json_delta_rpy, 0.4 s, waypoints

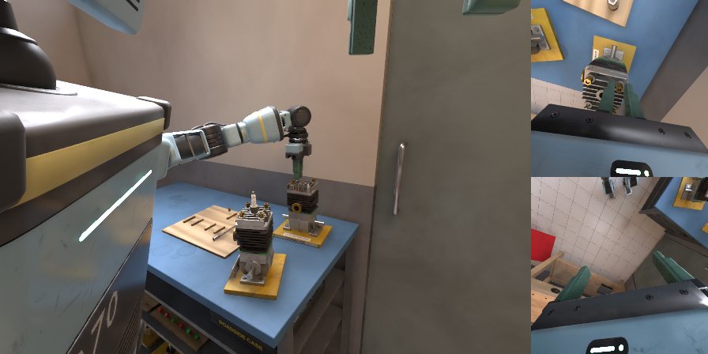R 358 -75 533, 0 0 -100, 0 100 0, 110. L 465 614 215, -1 0 -100, 60 80 0, 17. Base. Camera 236 -255 489, 12 95 -30, 99 -14 -4

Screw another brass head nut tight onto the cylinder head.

{"right": {"position": {"x": 0.0, "y": 0.1, "z": 0.0}, "rotation": {"roll": 0.0, "pitch": -0.1, "yaw": 0.0}}, "left": {"position": {"x": -0.1, "y": 0.0, "z": 0.1}, "rotation": {"roll": 0.2, "pitch": -0.4, "yaw": 49.8}}}
